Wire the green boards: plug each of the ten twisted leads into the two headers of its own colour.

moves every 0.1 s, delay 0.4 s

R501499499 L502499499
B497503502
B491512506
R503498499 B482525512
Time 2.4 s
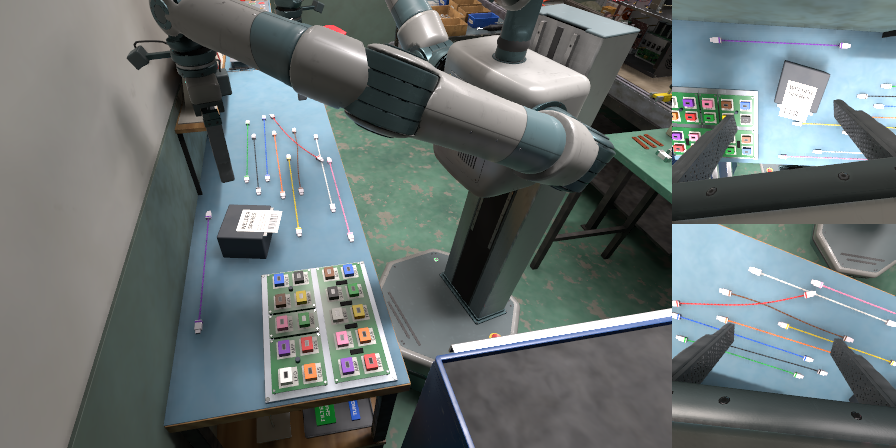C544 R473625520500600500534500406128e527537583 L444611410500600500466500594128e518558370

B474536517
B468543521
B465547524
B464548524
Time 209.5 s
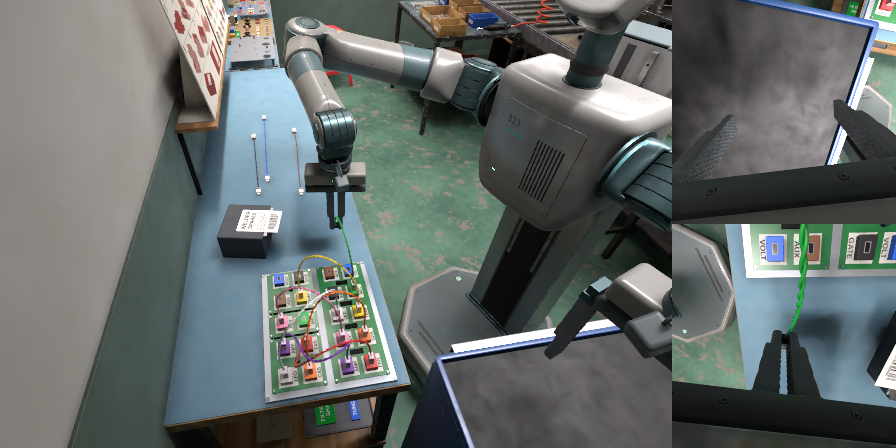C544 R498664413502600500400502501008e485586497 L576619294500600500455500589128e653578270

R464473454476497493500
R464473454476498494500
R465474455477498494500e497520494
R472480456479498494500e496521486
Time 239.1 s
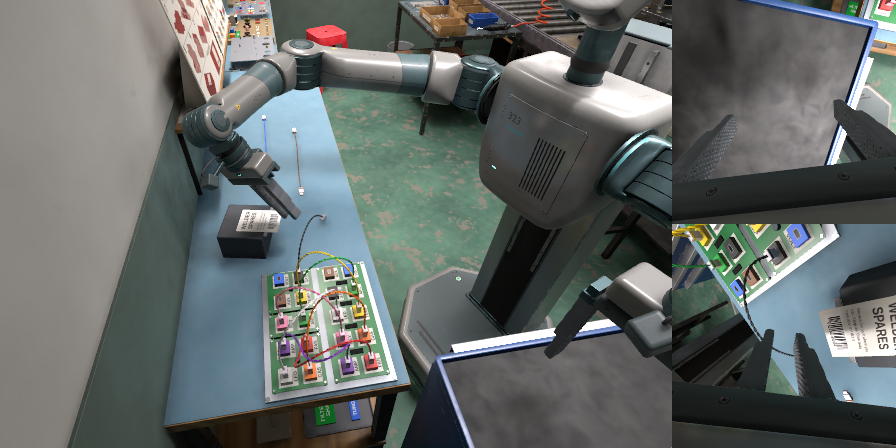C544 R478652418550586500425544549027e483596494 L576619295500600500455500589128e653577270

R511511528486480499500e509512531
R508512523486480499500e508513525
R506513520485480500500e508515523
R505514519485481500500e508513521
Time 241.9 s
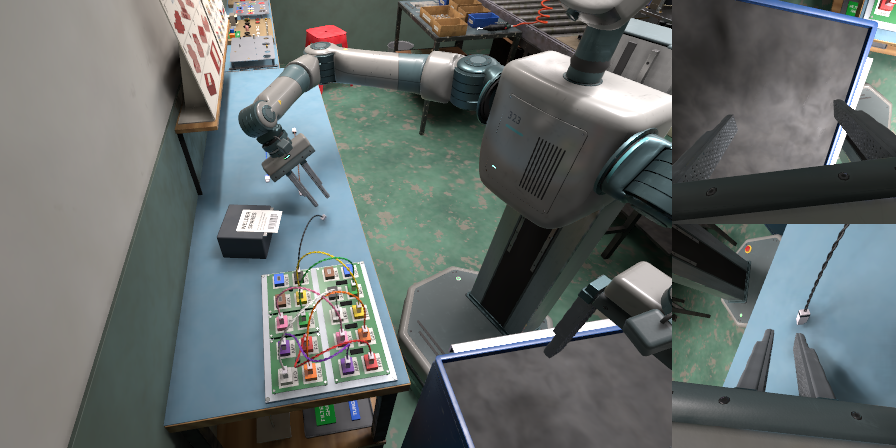C544 R491670447551585488418544463027e494610531 L576619295500600500455500589128e653577270

R498479485506517514500
R496478482506517514500
R495477480506518515500
R495478480506518515500e492477482
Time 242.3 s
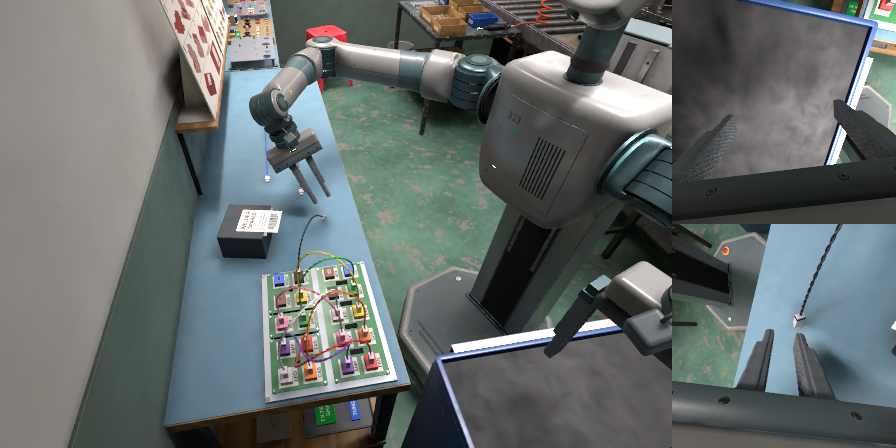C544 R492665444537592487408534480027e495606533 L576619295500600500455500589128e653577270

R498482484506518515500
R501488489506518515500
R506496497506518515500
R510504504506518515500
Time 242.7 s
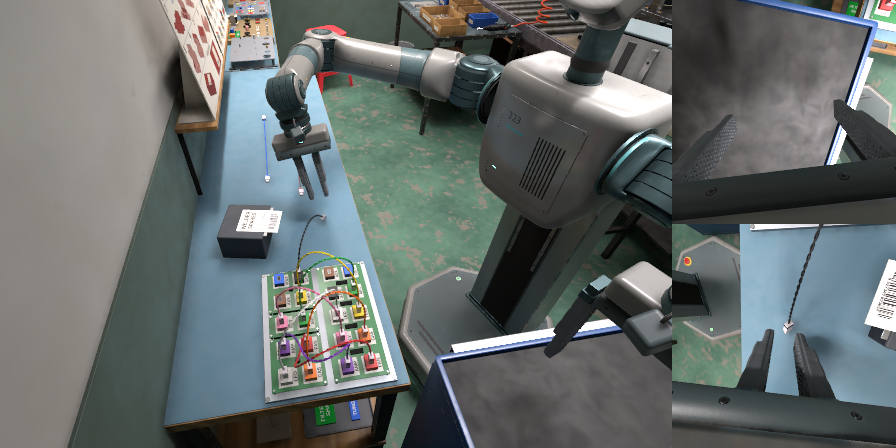C544 R490658437518598488402519502027e493600529 L576619295500600500455500589128e653577270

R513509510506518515500
R515512512506518514500
R516514513506517514500
R515515512506517514500
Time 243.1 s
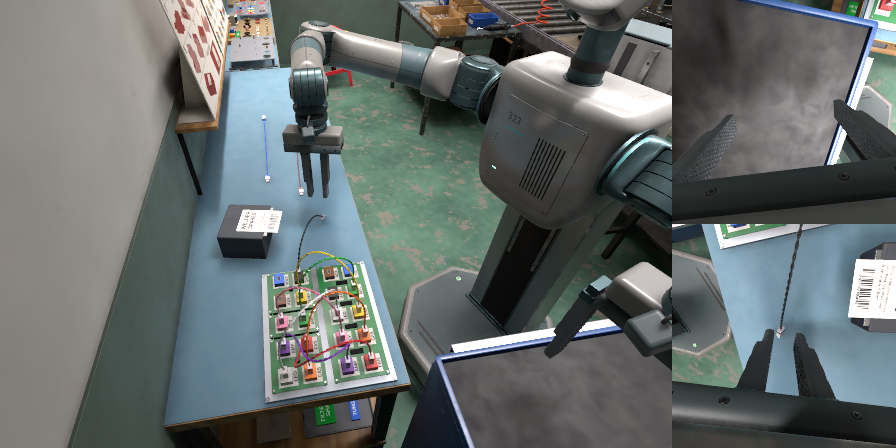C544 R491656435499600494403500524027e491594524 L576619295500600500455500589128e653577270

R512518511505514512500
R509520509504512509500
R505520507502507506500
R502517505501504503500
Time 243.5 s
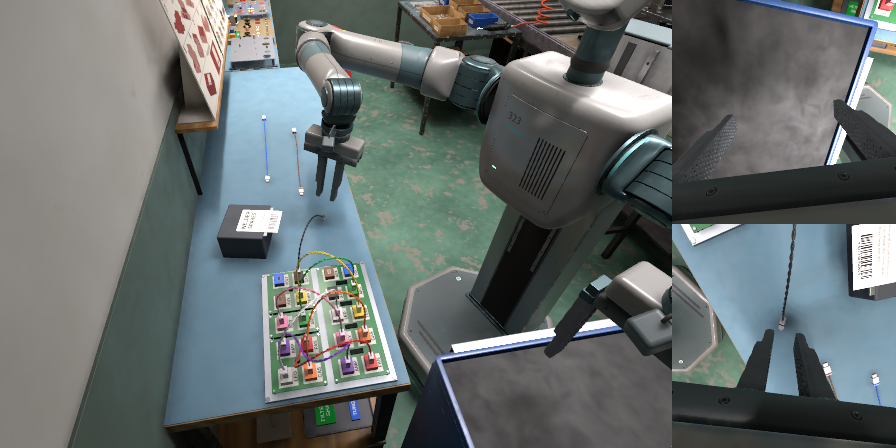C544 R496660439482598504411482543027e489593519 L576619295500600500455500589128e653577270

R500511503
hold
hold
hold
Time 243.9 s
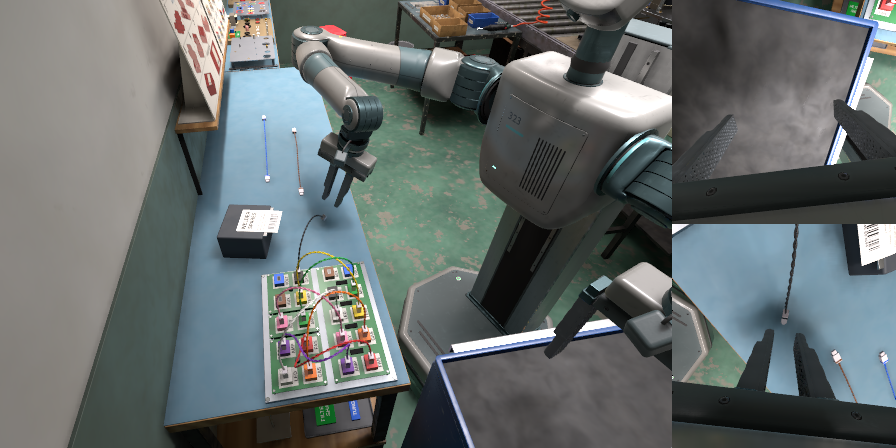C544 R498667441474596510418472551027e487596514 L576619295500600500455500589128e653577270

R498502498
R495506495500501500500
R491512491500502501500
R488516489e496508489
R489518491e497508490
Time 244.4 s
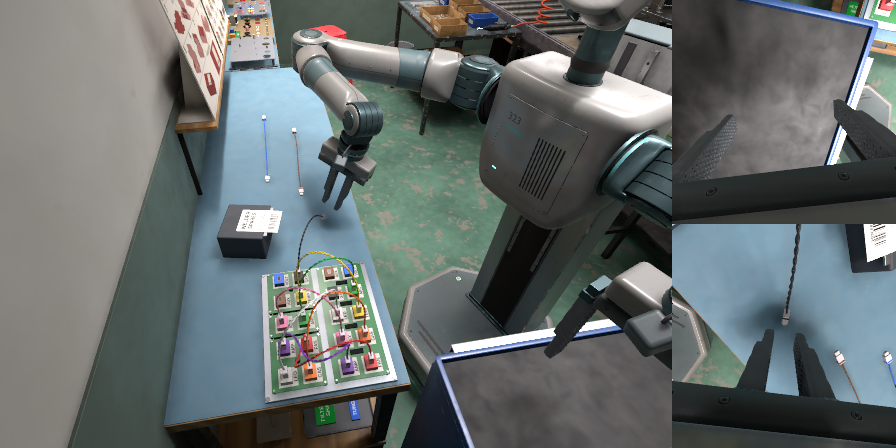C544 R498669441474596510419472551027e487597514 L576619295500600500455500589128e653577270

R491516494499501501500
R495512498
R497508500
hold
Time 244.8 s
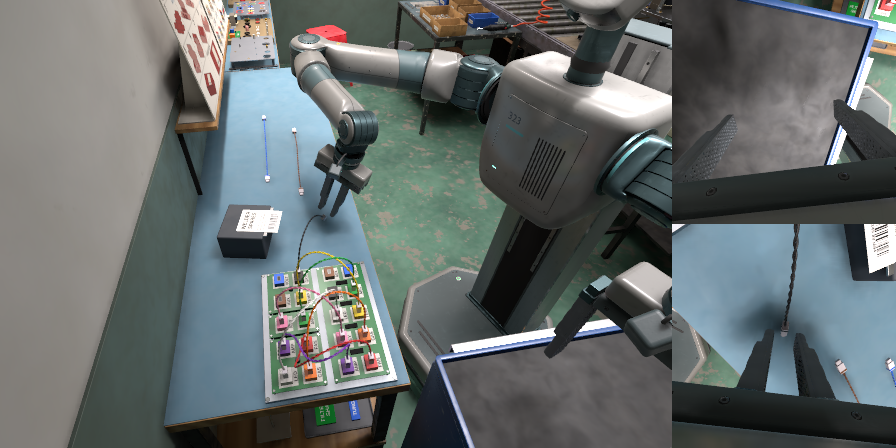C544 R494674438473596511420472553027e486600511 L576619295500600500455500589128e653577270

R499501501500500500500
hold
R501499501500500500473
hold
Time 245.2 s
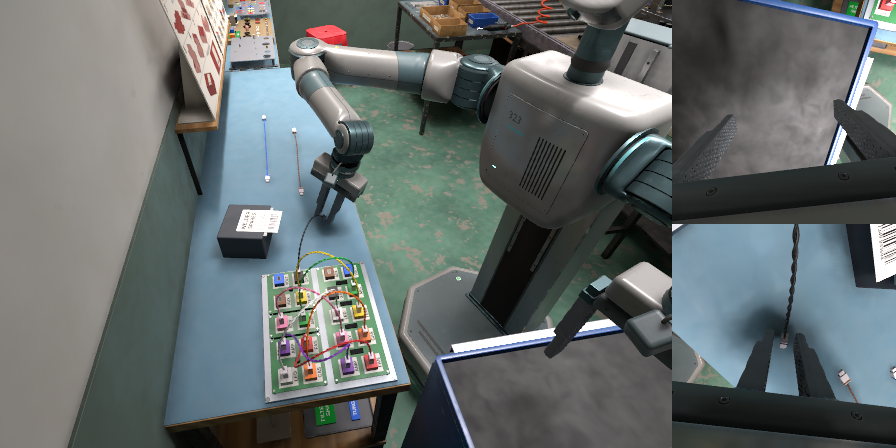C544 R492677437473596510420472554027e486602511 L576619295500600500455500589128e653577270

hold
hold
hold
hold
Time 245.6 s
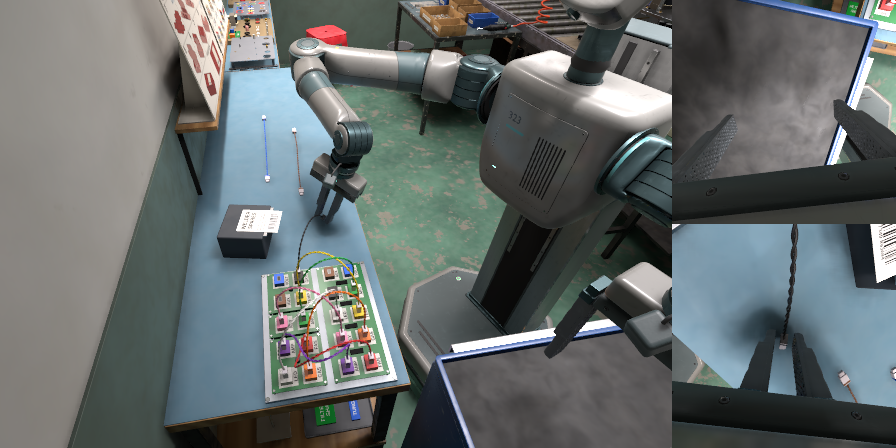C544 R492677437473596510420472553008e486602511 L576619295500600500455500589128e653577270

R500495500
R500490498
R499484488498497500500
R498482476496494500500
R496485458493490500500
R494488445491487500500
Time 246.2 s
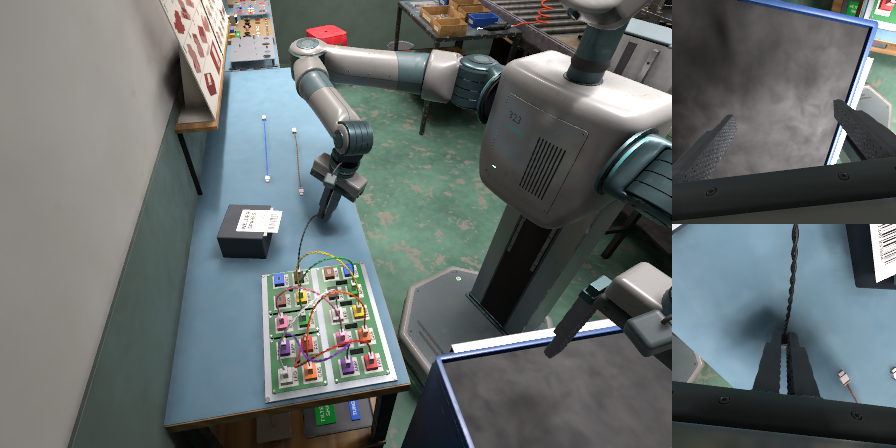C544 R492676437473596510420472553008e486601510 L576619295500600500455500589128e653577270

R494489438489485500500e494498475
R497485440487483500500
R503477449486482500500
R509469458485481501500
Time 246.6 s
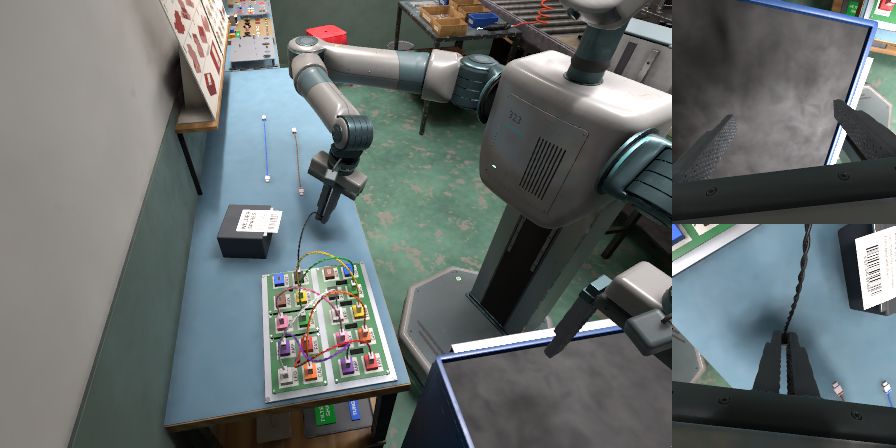C544 R490671425473596502415475547008e484599505 L576619295500600500455500589128e653577270

R513462466485480501500
R515459470485480500500
R515461472485480500500
R515467471486480500500e502497512
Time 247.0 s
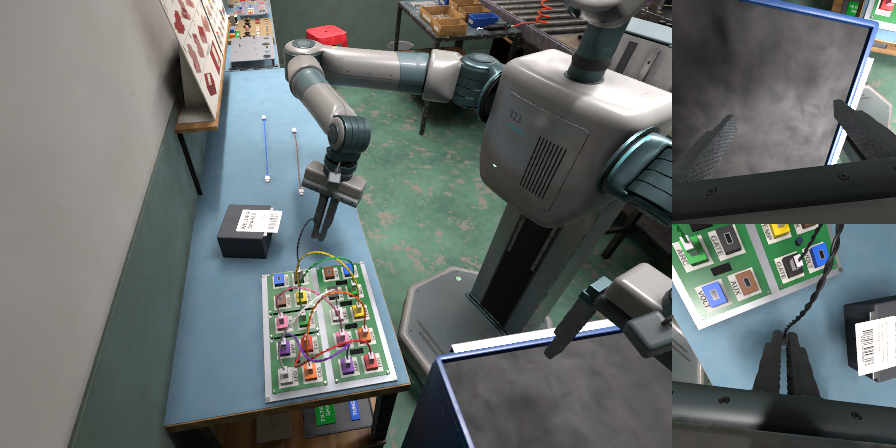C544 R490664406474595482407481532008e483598500 L576619295500600500455500589128e653577270

R514483468486480500500
R511501465486480500500
R509521462486481499500
R506534462486482500500
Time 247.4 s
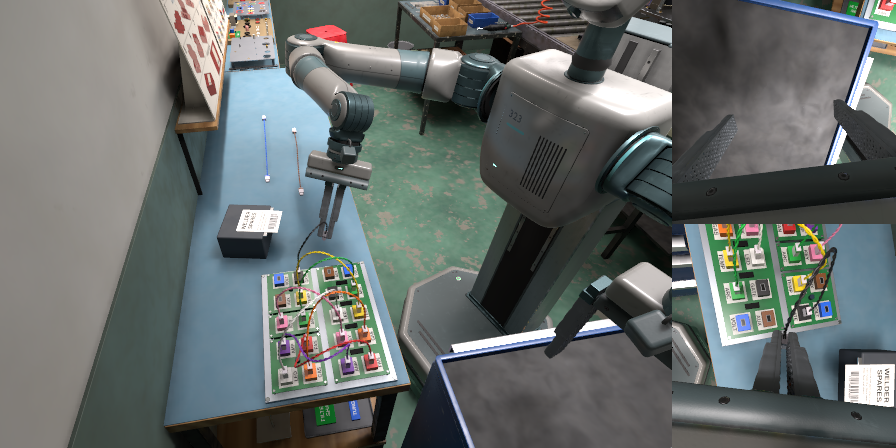C544 R495652396480590461402484513008e484596503 L576619295500600500455500589128e653577270

R504538467489486500500
R503535474492490500500e500532491
R502526483e500521491
R502517490e500513492
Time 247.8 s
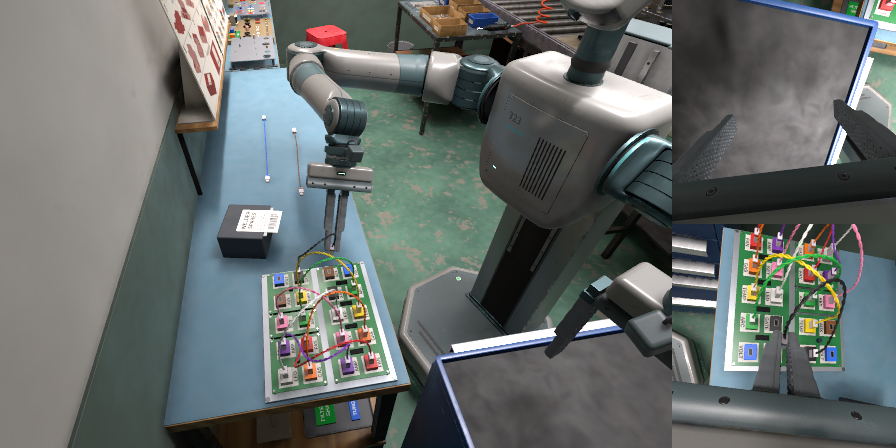C544 R498656383491583444402484493008e484605503 L576619295500600500455500589128e653577270

R501509496e500508495
Re500504497
hold
hold
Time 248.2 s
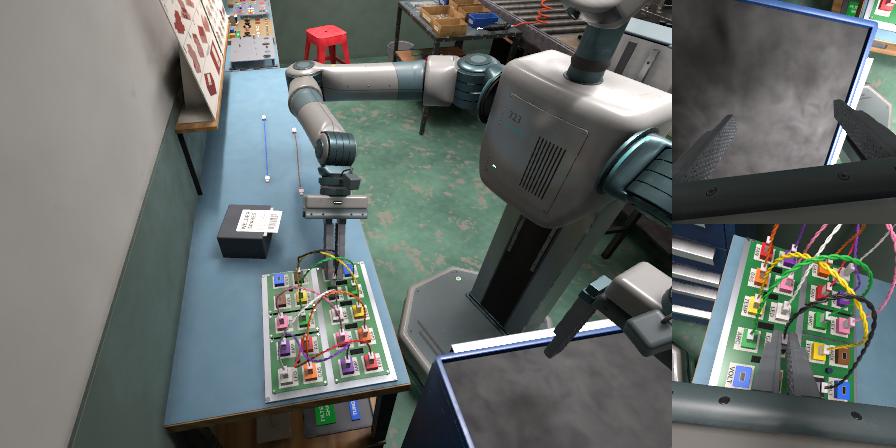C544 R498666375496579438403484485008e484613500 L576619295500600500455500589128e653577270

hold
hold
hold
R501499502
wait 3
R500502501499500500500
R500505501
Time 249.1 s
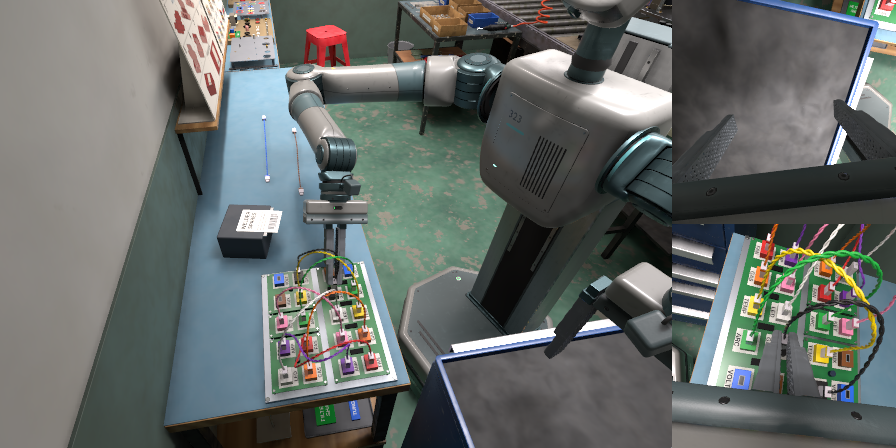C544 R498667375496578438403483485008e484614500 L576619295500600500455500589128e653577270

R500507501
R500507500
R502505498
R505503497
R504502497499500495500
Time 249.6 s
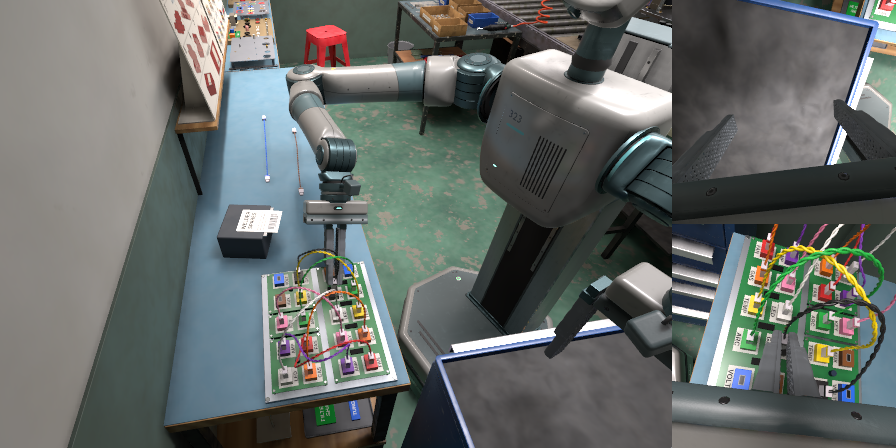C544 R498668375496578438402483485008e484616501 L576619295500600500455500589128e653577270

R501502498497500490500
R501501499495499486500
R500502500495500485500
R500503499e501504507
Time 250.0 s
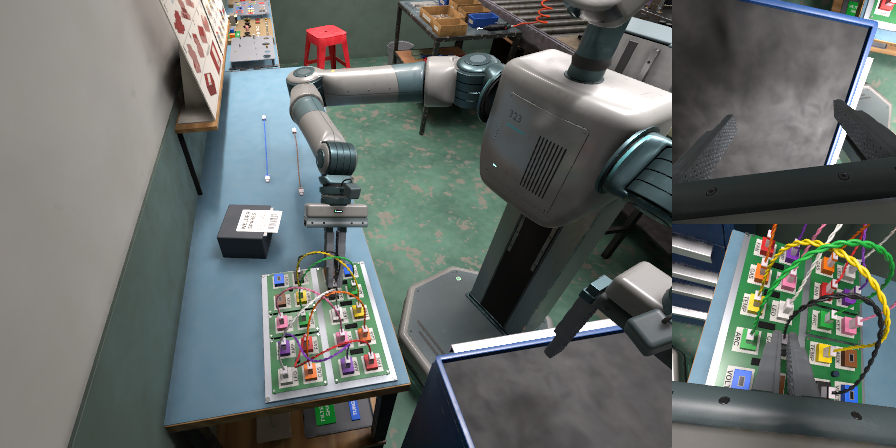C544 R499669374496578437403483486008e484617500 L576619295500600500455500589128e653577270

R500505499499500494500
R501506499
R501507499
hold
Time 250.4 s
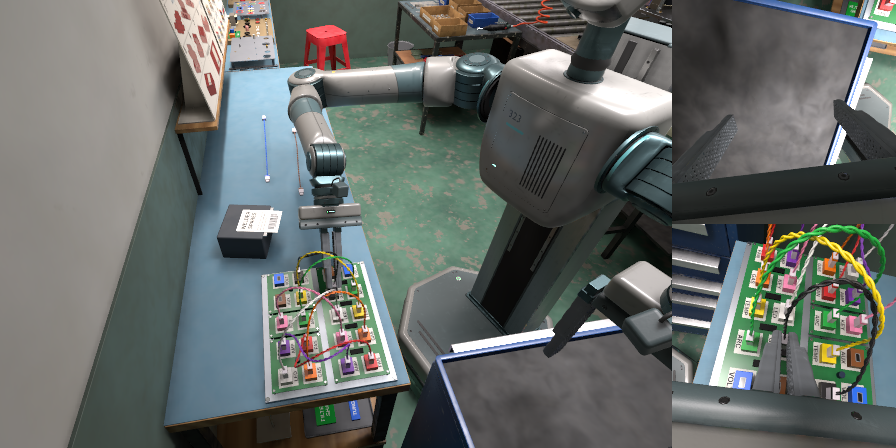C544 R498670375507574434401497486008e485619504 L576619295500600500455500589128e653577270

R501506499
hold
hold
R501509499
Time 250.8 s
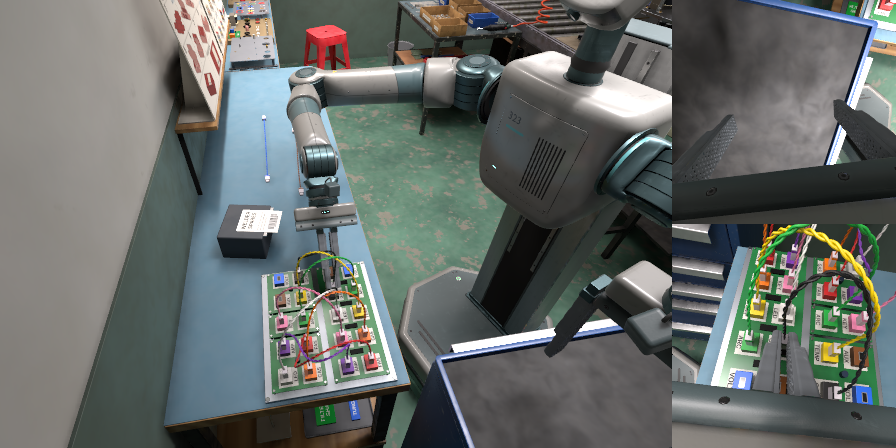C544 R498670375509574433401500486008e485619504 L576619295500600500455500589128e653577270

R501512498
R501513498501500500500
hold
R501508499501500500500
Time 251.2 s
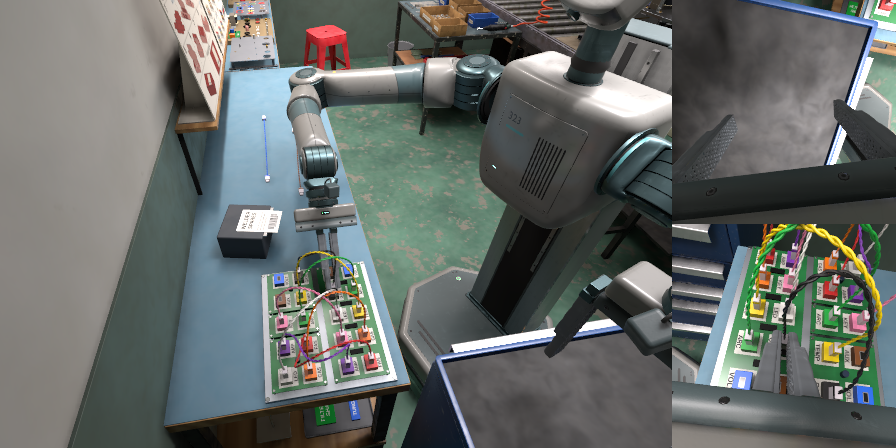C544 R498671375510574433401500486008e485619505 L576619295500600500455500589128e653577270

R501503500
R501500501500500500500
R501498501
hold
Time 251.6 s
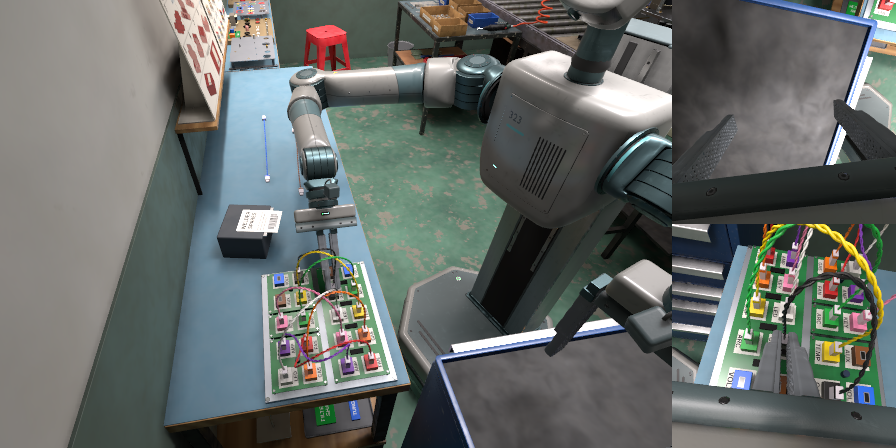C544 R498671375510573432401500486008e485620505 L576619295500600500455500589128e653577270

R501497501
hold
hold
R501497501499500500513
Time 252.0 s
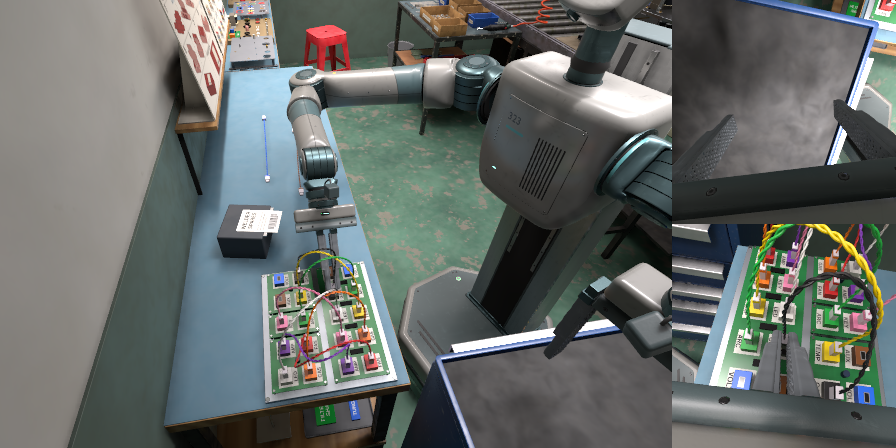C544 R498671375510573433401500486008e485620505 L576619295500600500455500589128e653577270

hold
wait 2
R500499502
R499496505
R499489511
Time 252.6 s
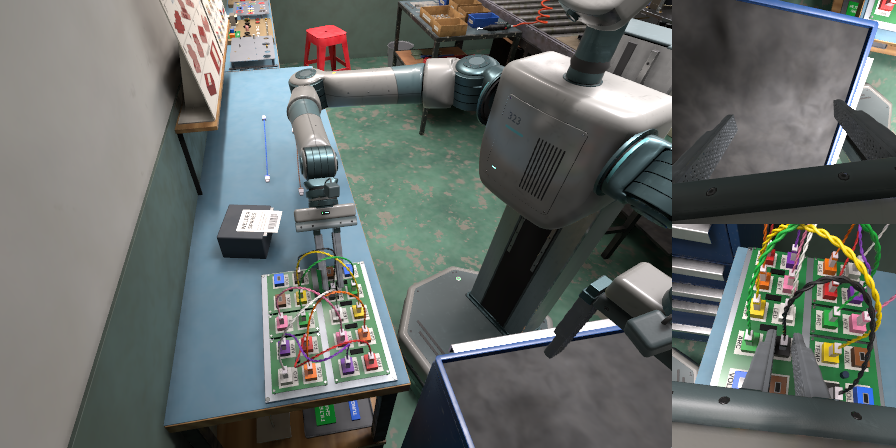C544 R498670375509573432401499486021e485619505 L576619295500600500455500589128e653577270

R498480519
R496470528500500500506
R494461536
R493458542
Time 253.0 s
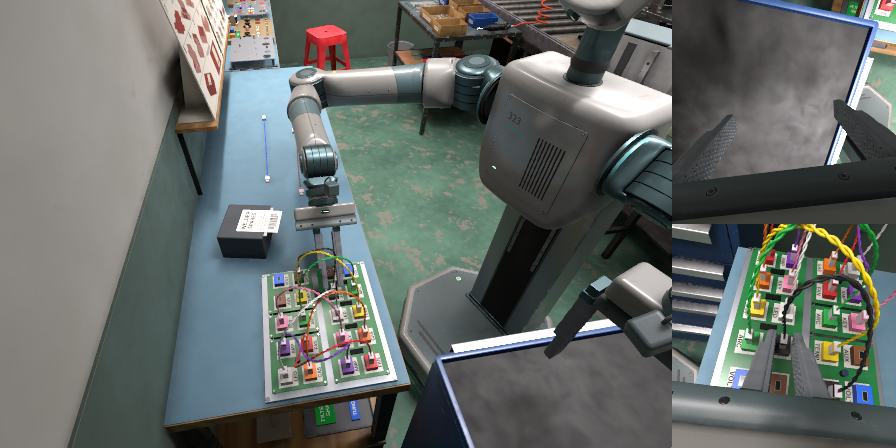C544 R498669376510573432401500486021e485619507 L576619295500600500455500589128e653577270

R492459545e514478544
R489470549499500500500e519485549
R486483552497501499500e525493554
R482499555496501499500
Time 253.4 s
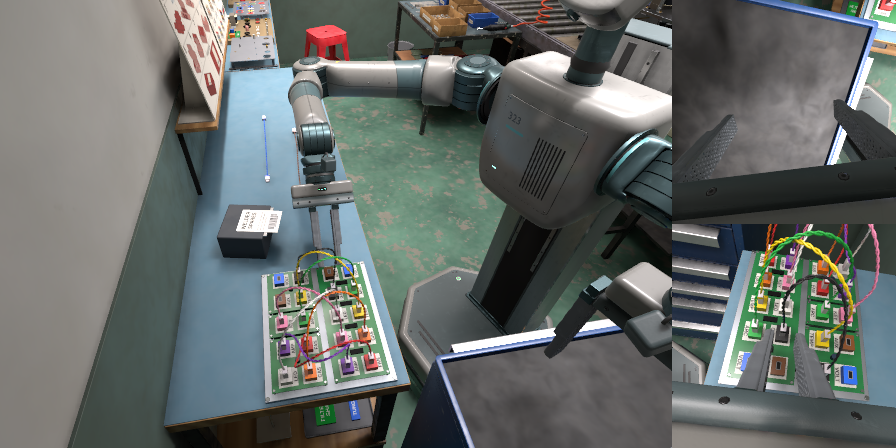C544 R496658387509573432401500486027e488613518 L576619295500600500455500589128e653577270

R479511557495501499500
R477517558494501499500
R477520558494502499500
R477520558494502499500
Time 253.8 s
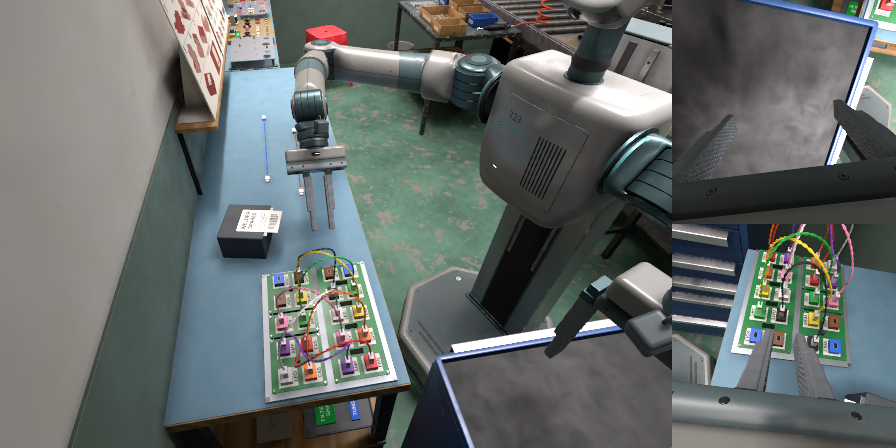C544 R492651404509571430401500487027e497609535 L576619295500600500455500589128e653576270

R477520558495502500500
R476520558495502500500
R477520558495502500500
R479518559495502499500
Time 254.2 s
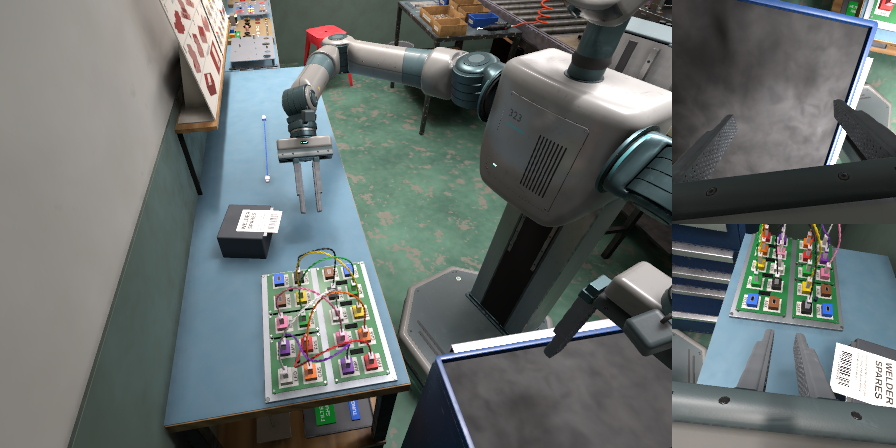C544 R484657424508566425401500489027e510612553 L576619295500600500455500589128e653576270

R484515561495502499500
R490510563496501500500
R497506564e532488524
R501505558498500500500e529489520
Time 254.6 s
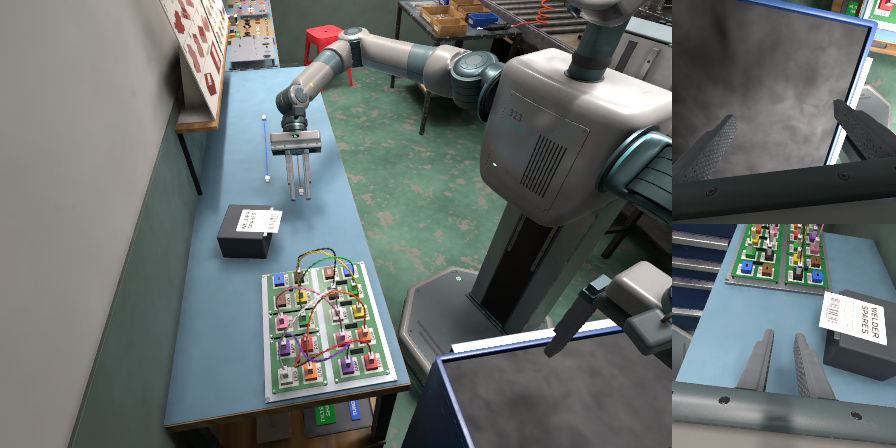C544 R476664443507561421400500491027e522611564 L576619295500600500455500589128e653576270

R503508546499500500500e521492514
R503511530e512495508
R502513514e503499502
R502511504500500500500e499501500
